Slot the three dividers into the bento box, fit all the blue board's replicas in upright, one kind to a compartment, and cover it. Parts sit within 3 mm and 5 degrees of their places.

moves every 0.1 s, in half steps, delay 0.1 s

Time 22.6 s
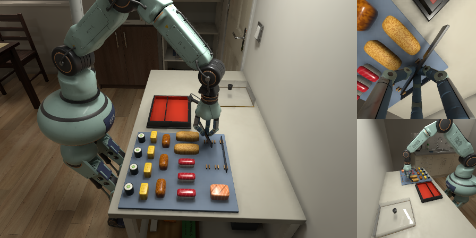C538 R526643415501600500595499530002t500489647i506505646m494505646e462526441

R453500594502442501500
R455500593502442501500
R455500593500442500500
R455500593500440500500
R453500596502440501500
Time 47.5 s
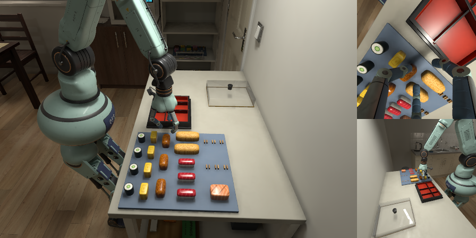C538 R487642421500600501599500517057t500481647i539522647m461522647e442509445

R494508464498524501500
R496510476500512500500
R499506488500504500500
hold
hold
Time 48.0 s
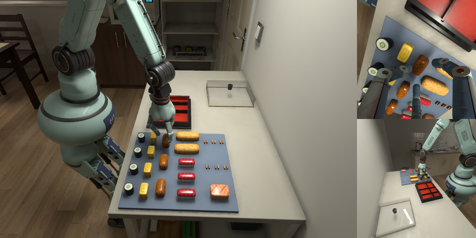C538 R486643411500600501600500496057t500481647i539522647m461522647e443511440

hold
hold
R500510500
R501520502
R502526501
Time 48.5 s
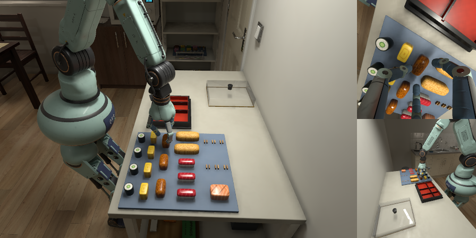C538 R486644412500600500600500497057t500481647i539522647m461522647e444511440

R502526501
R500524500
R500518500
R500510500
hold
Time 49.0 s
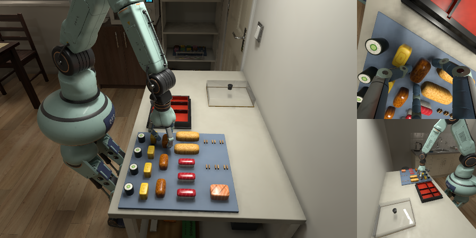C538 R486650412500600500600500497057t500481647i539522647m461522647e448514438

hold
hold
Rt500502500i496498500m503498500
hold
Rt500502500m503498500
Rt500502500i497498500m503498500
